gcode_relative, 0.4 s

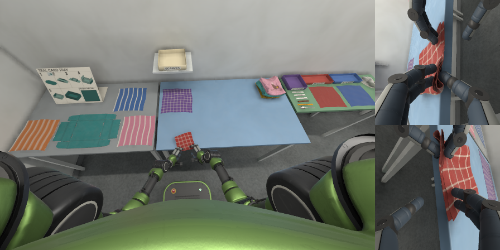R 406 -53 752, 65 51 -57, 66 -1 75, 47, tips 0 -32 145, 12 31 146, -12 35 147. L 405 33 774, 77 -53 -36, -42 1 -91, 2, tips 0 10 145, 12 -10 146, -12 -9 146. Base. Camera 96 -3 1733, 48 -2 -88, -4 -100 0

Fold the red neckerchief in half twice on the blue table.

T1 G91 G1 X-1.3 Y-1.2 Z0.3 A-0.2 B-3.6 C0.0 S38.3
T1 M100 (thumb) 0.0 2.9 -0.1
T1 M100 (index) 0.0 -1.8 0.0
T1 M100 (middle) 0.0 -2.3 0.2
T2 G91 G1 X0.0 Y0.0 Z0.0 A0.0 B0.0 C0.0 S1.5
